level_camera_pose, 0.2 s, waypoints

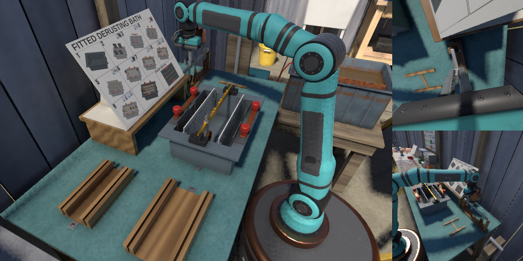R -36 489 1065, 0 100 0, -91 0 41, 12. Base. Camera 639, 0 65 76, 100 0 0
R491622516500600500409500541012 B500500500

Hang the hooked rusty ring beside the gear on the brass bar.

R491622516500600500409500541000
